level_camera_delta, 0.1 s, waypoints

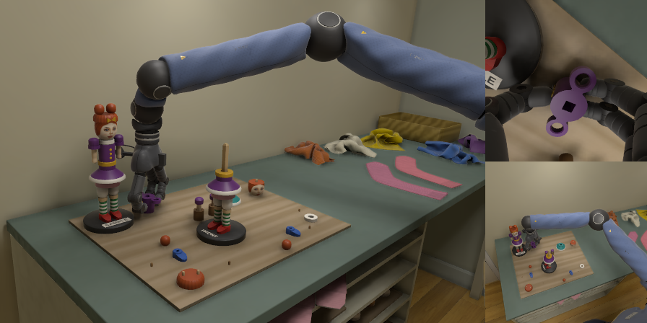R -223 465 1046, -1 100 0, 23 0 97, 28, tips 0 -26 158, 15 25 160, -15 25 160. Camera 488, 2 30 95, 100 -6 0

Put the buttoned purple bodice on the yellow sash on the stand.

R501488500500499500486t500504499i500494498m500497499
